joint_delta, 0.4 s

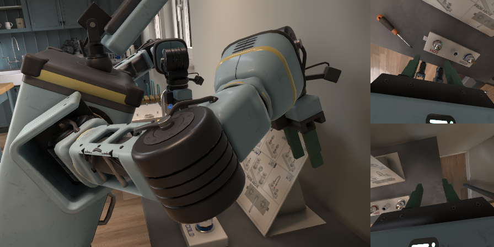R joints 142 69 -95 116 93 -96 45, 464 -359 316, 29 -7 -95, 1 -100 8, 48. L joints 137 39 -92 131 -68 88 -80, 333 128 260, 0 0 -100, 15 -99 0, 59. Torso joints 427. Base. Camera 118 -865 570, 22 93 -29, 97 -25 -7

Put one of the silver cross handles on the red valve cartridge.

R499500499500499501500500 L529731474535503572487500 B500500500
